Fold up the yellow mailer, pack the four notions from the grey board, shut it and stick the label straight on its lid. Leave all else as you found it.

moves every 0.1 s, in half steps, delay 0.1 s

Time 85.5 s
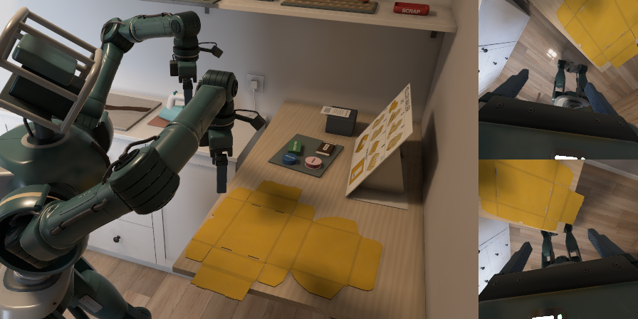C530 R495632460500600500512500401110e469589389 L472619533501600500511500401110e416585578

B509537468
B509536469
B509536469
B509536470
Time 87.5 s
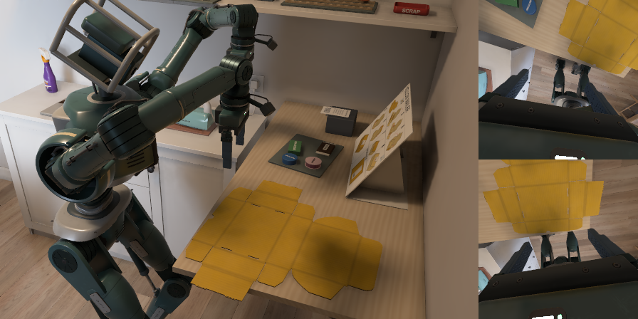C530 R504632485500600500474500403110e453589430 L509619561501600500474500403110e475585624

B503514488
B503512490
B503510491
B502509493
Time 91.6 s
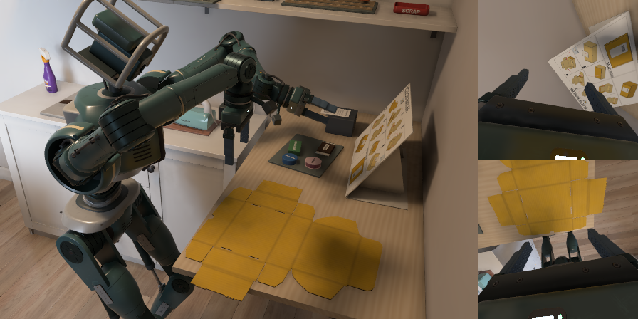C530 R506632488500600500469500405110e453589436 L575628540592524469511560579110e503604628

L469474384566574431500e517520487
L456476378562574428500e520518481
L447480382556572431500e521514477
L442492398551566436500e519510475
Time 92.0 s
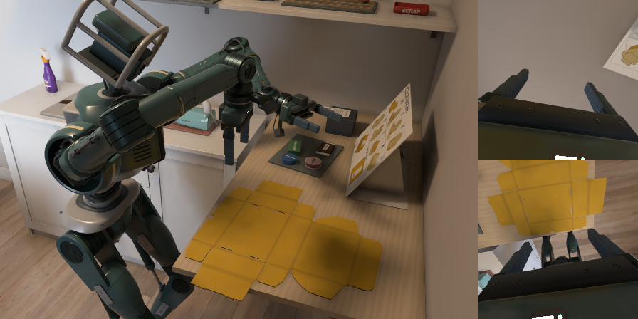C530 R506632488500600500469500405110e453589436 L568624515571504430570498571110e506608625

L441502412550564438500e518506471
L444514428547560444500
L446526441547556446500
L451540456546554448500
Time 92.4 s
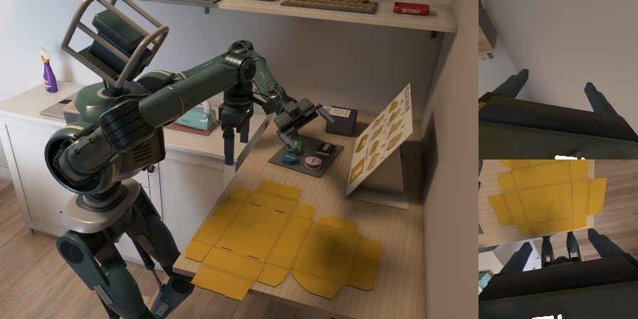C530 R506632488500600500469500405110e453589436 L555625498535511407580444523110e510610619

L458550472548552450500
L466560487549548454500
L474562499549546456500
L484566511549546458500e513510472
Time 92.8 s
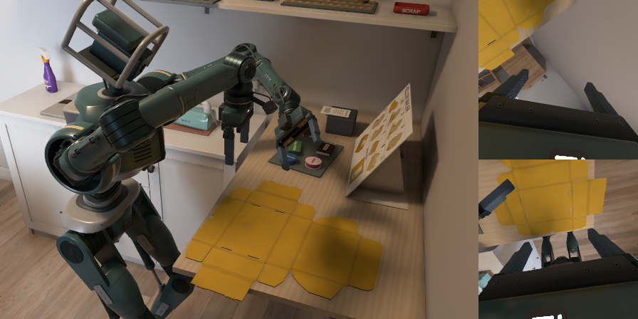C530 R506632488500600500469500405110e453589436 L547637493508537408552419472110e513610613

L494568521548544462500e513514472
L502566531547538466500e511508474
L507558540546536470500e509506475
L512554545546534472500e509506475
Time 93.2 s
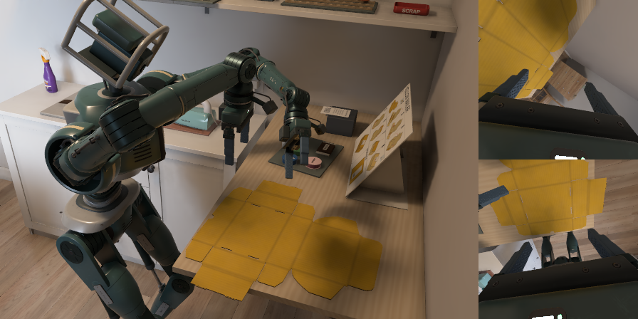C530 R506632488500600500469500405110e453589436 L546651498497567426514427433110e515612607

L515548550545532476500e507504475
L519542552544528480500e507504475
L520534555542524483500e506506479
L521528553539524487500e506508479
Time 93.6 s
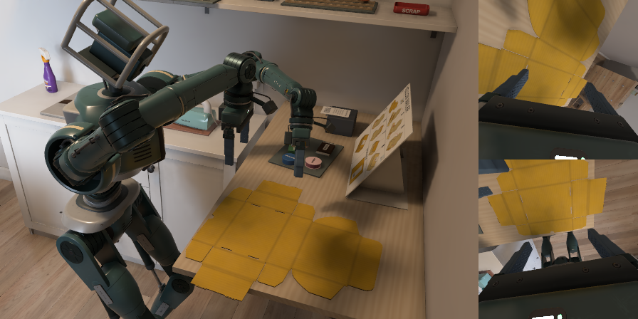C530 R506632488500600500469500405110e453589436 L550661509497588453485453413110e517613602

L519522552536520491500e506508479
L517516550534518492500e503504482
L516512546530514493500e503502484
L515508541527512495500e503504486
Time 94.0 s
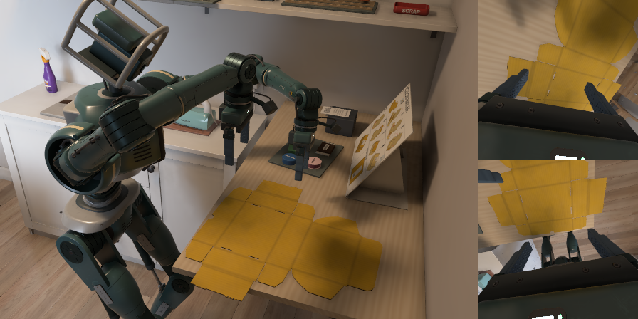C530 R506632488500600500469500405110e453589436 L554665520499598478469479407110e518615597

L513504537525510497500e503504486
L510502532521508498500e502504488
L507500528519508497500e501504492
L506500522514506499500
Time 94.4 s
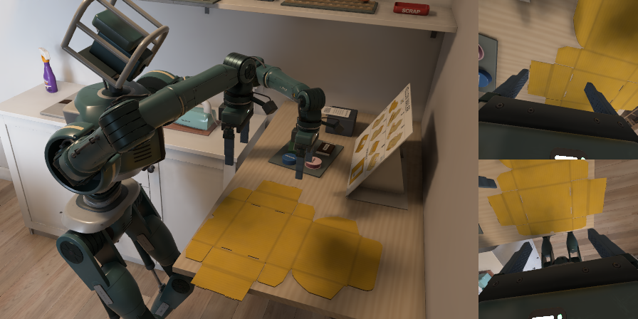C530 R506632488500600500469500405110e453589436 L557666528501600495462496408110e518616595

L505500517510504500500
L504500513508502500500
hold
hold
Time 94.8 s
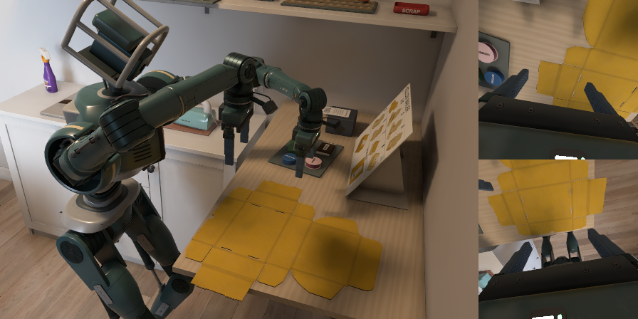C530 R506632488500600500469500405110e453589436 L558666531501600503459503409110e519615593

R509530473500502500460 L506518501500500500460
R520560449500504500460 L512534502500500500460
R524572437500504502460 L514542501500500500460
R522570437498504502460 L514540501500500500460
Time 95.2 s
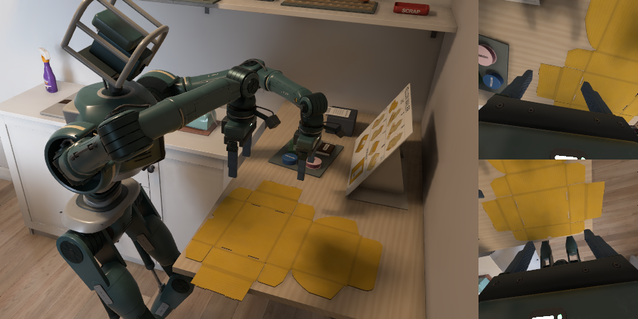C530 R509640481500600500467500405092e452593432 L560671531502600503459504409091e519617593

R522568439498504500460e495532471 L514538503500500500460
R522570439498504500460e495530475 L512540500500500500460
R522570439498502500460 L512540500500500500460
R524568439498502500460 L512540500500500500460
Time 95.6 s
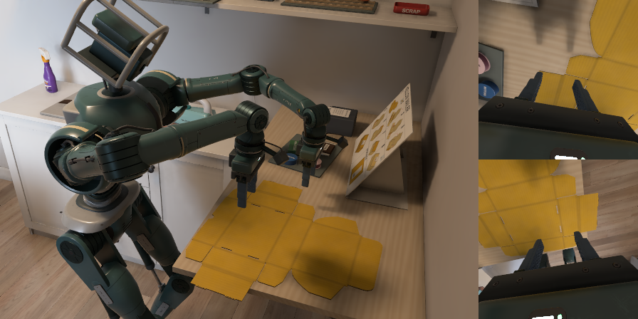C530 R513656468499600499465499406056e452600426 L563679531501600503459504409055e520622592

R524570437498504500460 L512540502500500500460
R522570439498504500460 L510540500500500500460
R522570439498504500466 L508540500500500500467
R522568439498504500500 L506540501
